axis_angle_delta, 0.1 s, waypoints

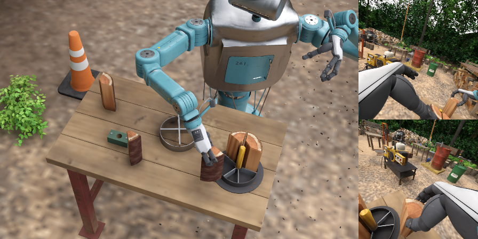R 665 -237 993, -6 42 -91, 100 2 -6, 48, tips 15 14 124, 22 76 125, 4 77 126. L 465 137 1208, 31 -82 -49, -95 -29 -11, 96, tips 15 12 123, 21 -106 124, 4 -106 125. Base. Camera 1598 -474 2391, -61 7 -79, 8 100 3

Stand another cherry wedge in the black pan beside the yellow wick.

right position: 0.8 5.5 0.1; rotation: 0.01 -0.05 1.00 9.0; gripper: 3.4; thumb: 0.2 2.2 -0.4; index: -0.1 -1.4 -0.3; middle: 0.1 -0.8 -0.2
left position: 0.0 0.0 0.0
base: 0.0 -0.1 0.0
